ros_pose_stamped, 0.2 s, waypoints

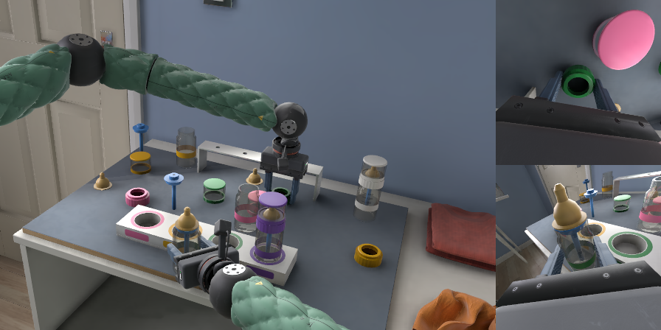R 573 -1 74, 26 94 -22, 96 -27 0, 54. L 928 63 30, 0 1 -100, -40 91 1, 57. Base. Camera 63 -633 675, 65 61 -45, 71 -70 6
right_pose: {position: {x: 0.5727, y: -0.0009, z: 0.0743}, orientation: {x: -0.623, y: -0.471, z: -0.497, w: 0.378}}
right_gripper: {position: 0.0543}
left_pose: {position: {x: 0.9278, y: 0.0629, z: 0.0302}, orientation: {x: 0.207, y: -0.978, z: -0.003, w: 0.001}}
left_gripper: {position: 0.0568}
base: {forward: 0.0000, left: 0.0000, turn_left: 0.000}

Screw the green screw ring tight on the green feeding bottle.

right_pose: {position: {x: 0.5729, y: -0.0008, z: 0.0743}, orientation: {x: -0.623, y: -0.471, z: -0.498, w: 0.378}}
right_gripper: {position: 0.0494}
left_pose: {position: {x: 0.9283, y: 0.0628, z: 0.0523}, orientation: {x: 0.207, y: -0.978, z: -0.003, w: 0.000}}
left_gripper: {position: 0.0509}
